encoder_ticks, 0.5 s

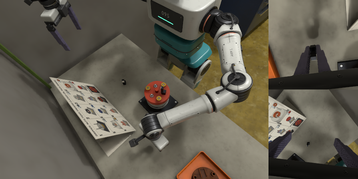R joints 127 22 -105 50 -63 111 -97, 541 -225 362, 0 0 -100, -82 -58 0, 128. L joints 98 43 -106 70 -81 81 22, 568 331 59, 0 0 -100, -5 -100 0, 18. Torso joints 367. Base. Camera 654 481 866, -22 -47 -86, -74 65 -16
3491,2300,849,2615,1331,3314,944,128,3160,2537,837,2839,1127,2975,2303,18,367,0,0,2048

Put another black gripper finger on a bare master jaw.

3492,2299,849,2612,1331,3316,942,128,3280,2567,856,3081,1169,3055,2511,0,366,0,0,2048
